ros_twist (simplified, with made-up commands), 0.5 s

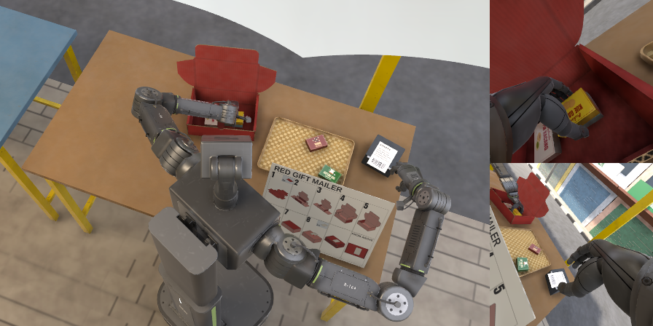R 522 -282 1152, 14 21 -97, 55 79 25, 37, tips 12 14 104, 18 64 106, 3 64 105, -11 63 102, -23 66 92. L 470 365 838, 5 -5 -100, -77 -64 0, 62, tips 13 -2 105, 18 -76 105, 3 -76 105, -10 -77 102, -23 -76 91. Base. Camera -316 -361 2533, 35 29 -89, 70 -71 4

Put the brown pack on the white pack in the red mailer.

right_twist: {linear: {x: 0.000, y: 0.000, z: 0.000}, angular: {x: 0.00, y: 0.00, z: 0.00}}
right_gripper: {position: 0.037}
right_thumb: {thumb_x: 0.000, thumb_y: 0.000, thumb_z: 0.000}
right_index: {index_x: 0.000, index_y: 0.000, index_z: 0.000}
right_middle: {middle_x: 0.000, middle_y: 0.000, middle_z: 0.000}
right_ring: {ring_x: 0.000, ring_y: 0.000, ring_z: 0.000}
right_little: {little_x: 0.000, little_y: 0.000, little_z: 0.000}
left_twist: {linear: {x: 0.021, y: -0.036, z: 0.166}, angular: {x: 0.00, y: -0.01, z: -0.14}}
left_gripper: {position: 0.065}
left_thumb: {thumb_x: 0.000, thumb_y: 0.000, thumb_z: 0.000}
left_index: {index_x: 0.000, index_y: -0.004, index_z: 0.000}
left_middle: {middle_x: 0.000, middle_y: -0.004, middle_z: 0.000}
left_ring: {ring_x: 0.000, ring_y: -0.004, ring_z: 0.000}
left_little: {little_x: 0.000, little_y: -0.002, little_z: -0.001}
cmd_vel: {linear: {x: 0.000, y: 0.000}, angular: {z: 0.000}}
